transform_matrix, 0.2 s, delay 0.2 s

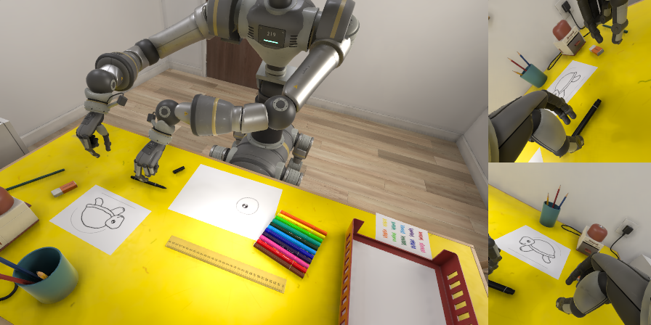R 673 -356 825, 3 24 -97, 99 -14 0, 13, tips 12 21 105, 13 57 105, 5 37 62, -8 34 56, -18 33 50. L 654 -211 778, 0 1 -100, -98 22 0, 26, tips 13 -20 104, 20 -59 105, 5 -58 105, -9 -34 55, -18 -33 50. Camera 1059 207 1330, -71 -21 -67, -36 93 9
right matrix: 0.135 0.990 0.033 0.673 0.961 -0.139 0.239 -0.356 0.242 0.000 -0.970 0.825; gripper: 0.013; thumb: 0.012 0.021 0.105; index: 0.013 0.057 0.105; middle: 0.005 0.037 0.062; ring: -0.008 0.034 0.056; little: -0.018 0.033 0.050
left matrix: -0.216 -0.976 0.002 0.654 -0.976 0.216 0.010 -0.211 -0.010 0.000 -1.000 0.778; gripper: 0.026; thumb: 0.013 -0.020 0.104; index: 0.020 -0.059 0.105; middle: 0.005 -0.058 0.105; ring: -0.009 -0.034 0.055; little: -0.018 -0.033 0.050

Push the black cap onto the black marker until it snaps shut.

right matrix: 0.135 0.990 0.034 0.673 0.961 -0.140 0.239 -0.357 0.241 0.001 -0.970 0.826; index: 0.012 0.057 0.105
left matrix: -0.502 -0.865 0.008 0.640 -0.865 0.502 0.008 -0.204 -0.011 -0.003 -1.000 0.779; thumb: 0.012 -0.020 0.104; index: 0.020 -0.058 0.105
